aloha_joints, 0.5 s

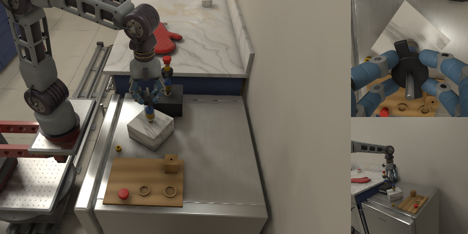R joints 19 6 95 0 79 -27, 757 -148 186, -1 0 -100, 99 14 -1, 20, tips 19 -18 145, 18 18 146, -18 21 146, -18 -20 146. Torso joints 222. Base. Camera 871 -806 746, -3 71 -70, 100 4 0
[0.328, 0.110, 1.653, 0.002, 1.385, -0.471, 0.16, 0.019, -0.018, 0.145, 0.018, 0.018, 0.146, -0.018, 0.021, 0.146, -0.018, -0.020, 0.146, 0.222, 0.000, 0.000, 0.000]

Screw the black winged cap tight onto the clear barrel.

[0.335, 0.109, 1.653, 0.011, 1.385, 0.660, 0.05, 0.018, -0.005, 0.140, 0.018, -0.004, 0.136, -0.018, -0.003, 0.136, -0.018, 0.004, 0.136, 0.222, 0.000, 0.000, 0.000]
